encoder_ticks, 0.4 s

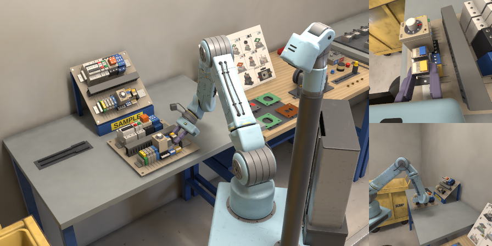R joints 60 45 -3 114 39 82 -2, 390 -293 63, 59 62 -52, 73 -69 0, 27. Torso joints 529. Base. Camera 60 1122 1089, 16 -82 -55, -98 -18 -3
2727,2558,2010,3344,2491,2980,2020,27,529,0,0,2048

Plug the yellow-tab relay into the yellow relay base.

2724,2568,2010,3343,2501,2971,2015,1,528,0,0,2048
